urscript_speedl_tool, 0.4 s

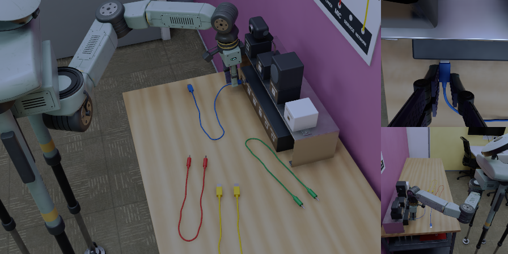R 77 1033 1233, 10 99 3, 26 0 -97, 15. Base. Camera 1081, -4 71 70, 100 6 0

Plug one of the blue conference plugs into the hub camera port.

speedl(in_tool([0.011, 0.001, 0.003, 0.00, 0.00, 0.00]), a=5)
rq_move(255)
set_base([0.000, 0.000, 0.000])
